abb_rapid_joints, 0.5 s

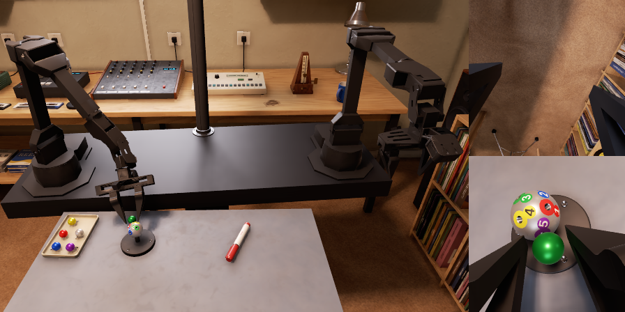R joints 65 6 137 -81 33 -53, 309 -192 65, 67 17 -72, 16 -98 -8, 30. L joints 2 -5 100 -4 84 2, 396 473 233, 1 6 -100, 0 100 6, 66. Camera 977 30 682, -84 7 -54, 8 100 -1
T_ROB_R: MoveAbsJ [65.2,5.6,137.4,-80.6,32.9,-52.8], vmax, fine, tool0;
T_ROB_R: g_MoveTo 29.7;
T_ROB_L: MoveAbsJ [1.8,-4.5,99.8,-3.7,84.3,1.9], vmax, fine, tool0;
T_ROB_L: g_MoveTo 66.0;

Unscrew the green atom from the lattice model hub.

T_ROB_R: MoveAbsJ [65.1,5.6,137.4,-80.8,33.1,11.8], vmax, fine, tool0;
T_ROB_R: g_MoveTo 29.8;
